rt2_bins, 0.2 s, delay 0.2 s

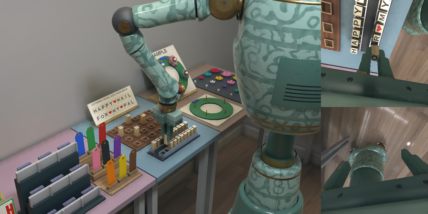R 379 -161 85, 0 0 -100, 0 -100 0, 110. L 65 411 83, 0 0 -100, -58 -82 0, 15. Base. Camera -1210 314 924, 87 8 -49, 10 -99 1

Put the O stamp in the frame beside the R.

0 128 128 128 128 128 128 0 128 128 115 128 128 128 255 128 128 128
